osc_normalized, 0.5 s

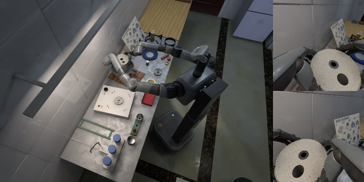R 717 197 1047, 10 50 -86, 92 -37 -10, 96, tips -2 -6 120, 30 115 118, 6 104 124, -17 100 121. L 741 291 1050, -17 -54 -82, -98 16 10, 96, tips 0 5 121, 30 -116 119, 6 -105 124, -17 -100 121. Base. Camera -273 815 2293, 42 -32 -85, -60 -80 0

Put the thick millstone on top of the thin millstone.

[-0.001, 0.001, -0.014, -0.005, 0.004, -0.032, -0.75, 0.000, 0.000, 0.000, 0.000, 0.000, 0.000, 0.000, 0.000, 0.000, 0.000, 0.000, 0.000, 0.009, 0.000, -0.012, 0.007, 0.008, -0.032, -0.75, 0.000, 0.000, 0.000, 0.000, 0.000, 0.000, 0.000, 0.000, 0.000, 0.000, 0.000, 0.000, 0.000, 0.000, 0.000]
